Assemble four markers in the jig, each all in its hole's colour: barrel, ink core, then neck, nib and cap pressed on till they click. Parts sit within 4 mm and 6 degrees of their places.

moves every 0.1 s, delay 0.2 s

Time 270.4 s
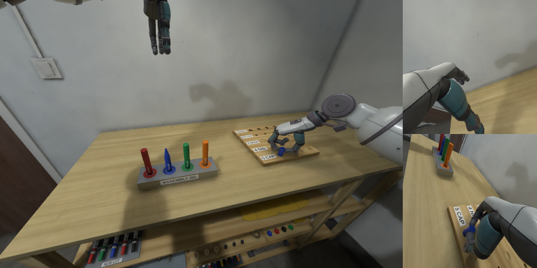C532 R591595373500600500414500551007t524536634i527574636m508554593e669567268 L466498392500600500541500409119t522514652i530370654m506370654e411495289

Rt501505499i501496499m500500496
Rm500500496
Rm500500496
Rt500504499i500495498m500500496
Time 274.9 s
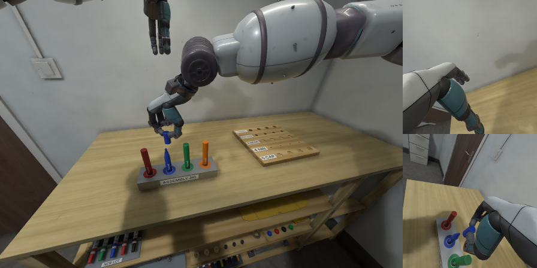C532 R471560349500600500414500550007t524537633i527573635m509556579e608489328 L466498392500600500541500409119t522514652i530370654m506370654e411495289

R497505493
R497505495
R499504497
R500505498
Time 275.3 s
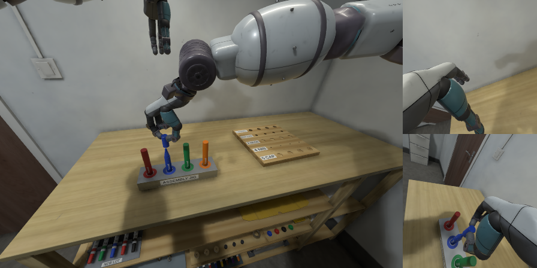C532 R470562346500600500414500550007t524537633i527573635m509556579e607489329 L466498392500600500541500409119t522514652i530370654m506370654e411495289

R500506499
R500509500
R500512501
R500514501
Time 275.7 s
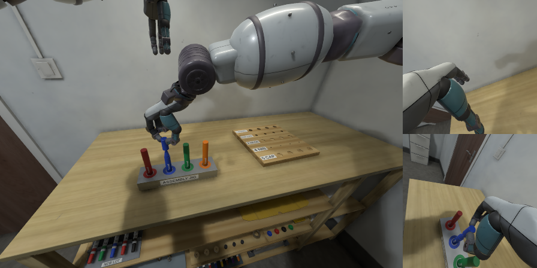C532 R470565346500600500414500550007t524537633i527573635m509556579e606489329 L466498392500600500541500409119t522514652i530370654m506370654e411495289

R500514500
R500512500e500507504
R500510500
hold
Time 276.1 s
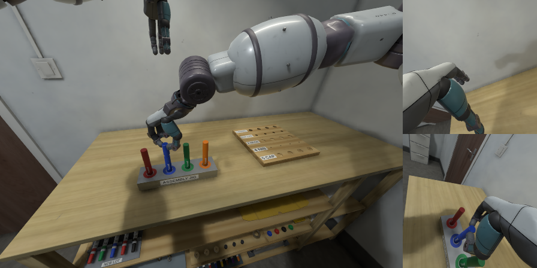C532 R470570346500600500414500550007t524537633i527573635m509556579e606491331 L466498392500600500541500409119t522514652i530370654m506370654e411495289

hold
hold
hold
R501501500t501503499i501497499
R501502500t500501500i500499500
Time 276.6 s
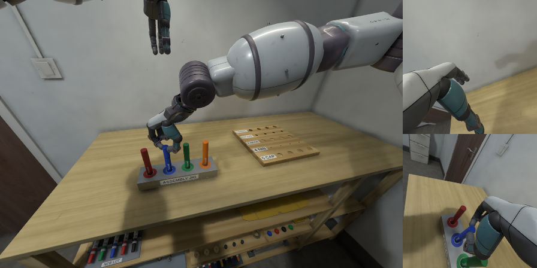C532 R470572346500600500414500550007t524537633i527573635m509556579e606492331 L466498392500600500541500409119t522514652i530370654m506370654e411495289

R500502500t500499500i500501500
hold
Rt500499500i500501500
R500500500t500499500i500501500
R500495500t500496500i499503500
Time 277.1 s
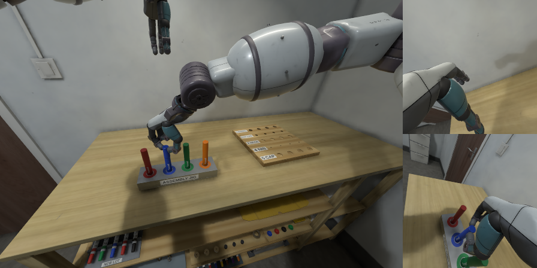C532 R470572346500600500414500550009t524536633i527575636m509556579e606492331 L466498392500600500541500409119t522514652i530370654m506370654e411495289

R500490500t500493500i499509499m500499504
R500491500t500496500i499507500m500498508
Rt501500500m500498509
Rt500503500i500501500m500500507
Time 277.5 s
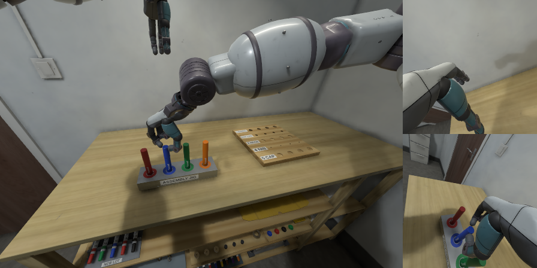C532 R470569346500600500414500550018t524530633i526583635m509554585e606491331 L466498392500600500541500409119t522514652i530370654m506370654e411495289

Rt500503500m500500506
R500499500i500498500
R500495500t500504500i501495500
R500492500t500504500
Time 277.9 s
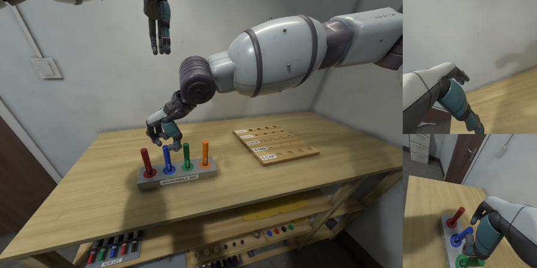C532 R470569346500600500414500550015t524533633i526583635m509554592e606491330 L466498392500600500541500409119t522514652i530370654m506370654e411495289

R500492500t500504500i501495500
R500494500i500495500
R500496501t500502500i500495500
Rt500502500i501495500
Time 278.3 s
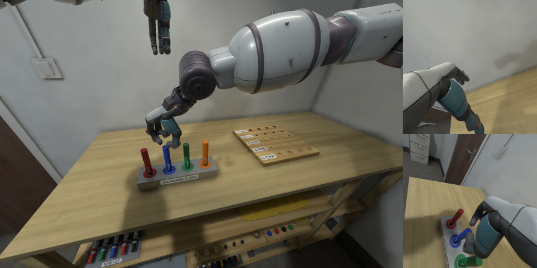C532 R470566346500600500414500550007t524537633i527576635m509554592e606490330 L466498392500600500541500409119t522514652i530370654m506370654e411495289

Rt500503500i501495500
Rt500504500i501495500
R500502500t500505500i500495500
R500503500t500505500i500495500
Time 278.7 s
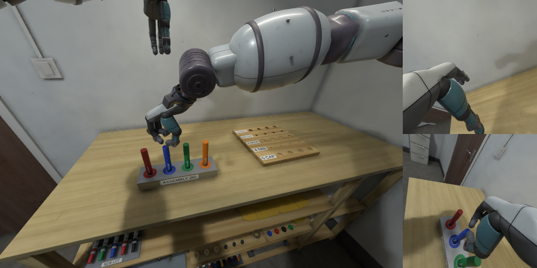C532 R470566346500600500414500550001t524541634i528570636m509554592e606490329 L466498392500600500541500409119t522514652i530370654m506370654e411495289

R500505499t500504500
R500507499t500504500
R500509500t500505500
R500509501t500505500
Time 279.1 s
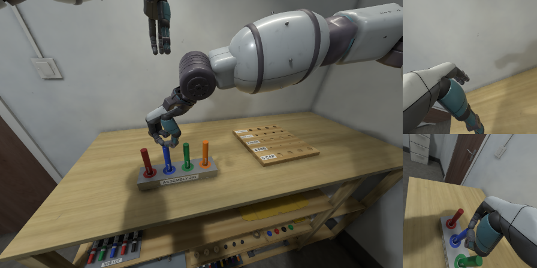C532 R470568346500600500414500550000t524546634i528565636m509554592e606490330 L466498392500600500541500409119t522514652i530370654m506370654e411495289

R500510500t500501500
R501513500t500501499i500498500
R501514501t501503498i501495498m500500496
R501514501t501506498i501494498
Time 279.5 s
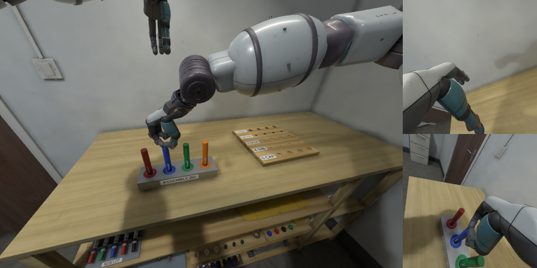C532 R469569346499600500414499550000t524548632i528565634m509554592e606491331 L466498392500600500541500409119t522514652i530370654m506370654e410495290

Rm500500496
Rm500500496
Rm500500496
hold
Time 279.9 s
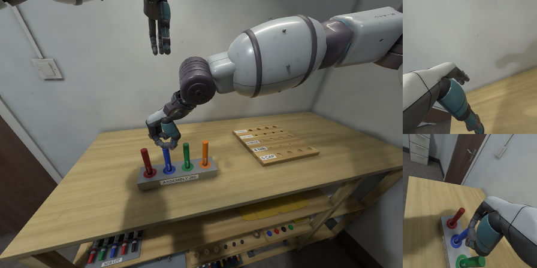C532 R469569346499600500414499550000t524548631i528563633m509554587e606491331 L466498392500600500541500409119t522514652i530370654m506370654e410495289

R501510501t501505499i501496500m500500497
R501500501t500497503i499504504m500500501e501503501
R501487502t498484509i496521510m500500505
R500470508t497476509i494533510m500501508
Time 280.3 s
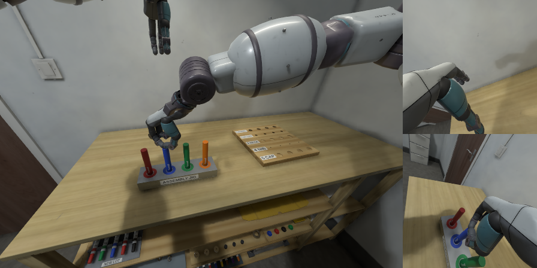C532 R470568346500600500414500550000t524546634i528566636m509554585e606491330 L466498392500600500541500409119t522514652i530370654m506370654e411495289

R500456513t496476508i495528507m500500507
R500453518t497484504
R499456522t499492502e499494497
R499463523
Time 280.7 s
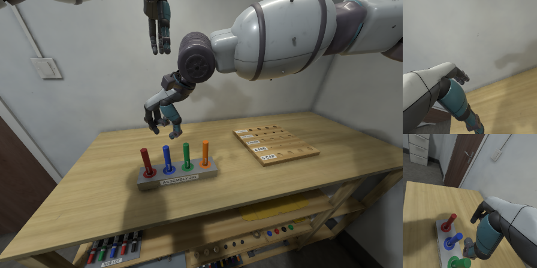C532 R470552351500600500414500550034t520521643i522597645m509554593e607487327 L466498392500600500541500409119t522514652i530370654m506370654e411495289

R499472521
R499484516t502500500
R500496509
R500503504
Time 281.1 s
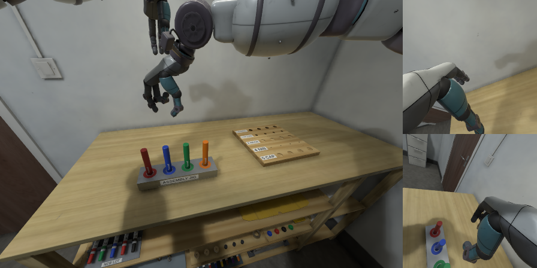C532 R470540360500600500414500550037t521518644i522598645m509554593e606485327 L466498392500600500542500409119t522514652i530370654m506370654e411495289

R500505502
hold
hold
hold
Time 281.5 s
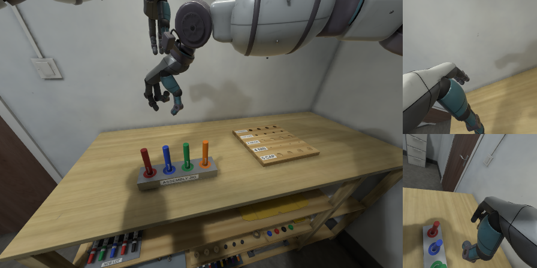C532 R470541361500600500414500550037t522518644i522598645m509554593e606486327 L466498392500600500541500409119t522514652i530370654m506370654e411495289

hold
hold
hold
hold
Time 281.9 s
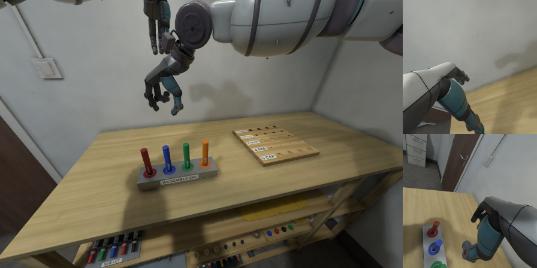C532 R470541361500600500414500550037t522518644i522598645m509554593e606486327 L466498392500600500541500409119t522514652i530370654m506370654e411495289

hold
hold
hold
hold
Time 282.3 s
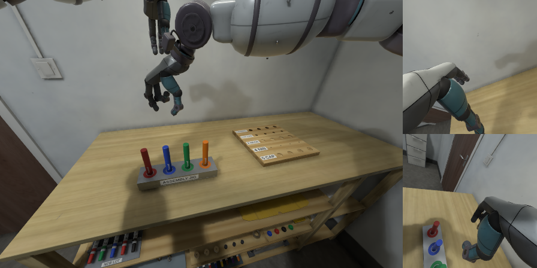C532 R470541361500600500414500550037t522518644i522598645m509554593e606486327 L466498392500600500541500409119t522514652i530370654m506370654e411495289

done
